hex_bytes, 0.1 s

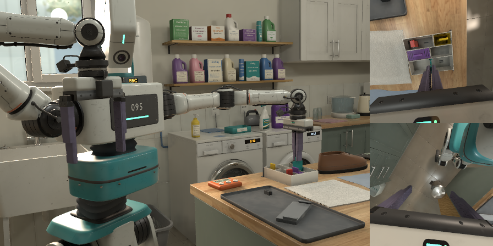R -200 147 790, 0 100 0, 59 0 81, 128. L 461 332 1481, 0 100 0, -43 -1 90, 5. Base. Camera 1279, 0 11 99, 100 4 0

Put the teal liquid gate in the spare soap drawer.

8008008008008008000007FE80086F800800800FFF800800800
